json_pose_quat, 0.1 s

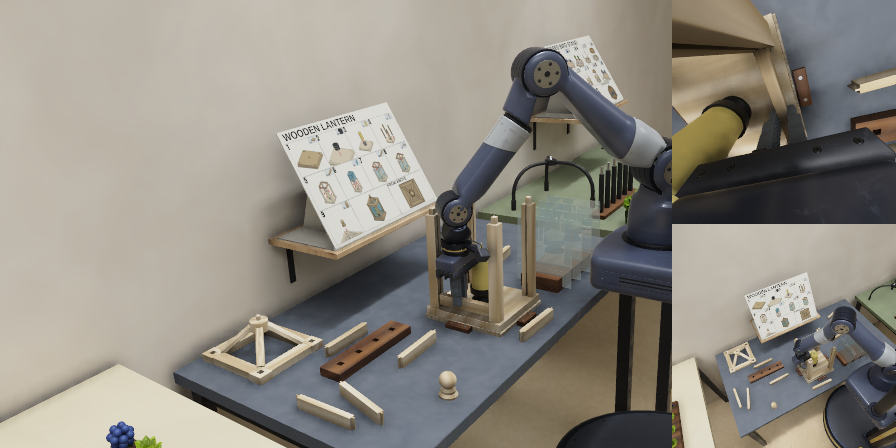R 396 325 780, 0 -5 -100, 0 100 -5, 13. Base. Camera -384 1561 1462, 65 -70 -31, -75 -65 -9
{"arm": {"position": [0.396, 0.325, 0.780], "rotation": [0.001, 0.000, 1.000, -0.025], "gripper": 0.013}, "base": [0.000, 0.000, 0.000]}

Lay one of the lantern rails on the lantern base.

{"arm": {"position": [0.396, 0.325, 0.769], "rotation": [0.002, 0.000, 1.000, -0.024], "gripper": 0.000}}
